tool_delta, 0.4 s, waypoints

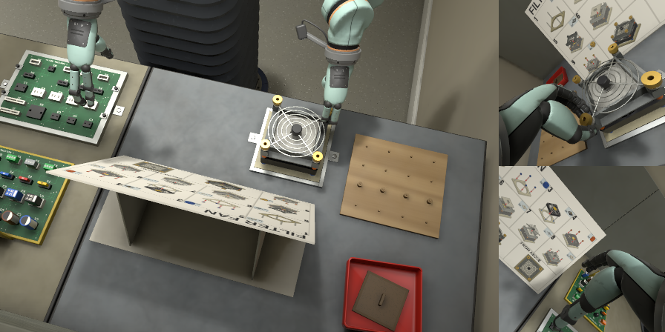R -262 688 461, 0 100 0, -25 0 -97, 81, tips 13 -10 103, 18 89 104, 3 90 105. L 156 838 482, 0 100 1, 2 -1 100, 22, tips 13 -22 104, 20 -57 105, 6 -56 105. Base. Camera 933, 0 92 39, 100 0 0

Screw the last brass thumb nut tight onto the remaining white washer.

R500501500 L499497499502500389499t500499500i500501500m500501500 B500500500
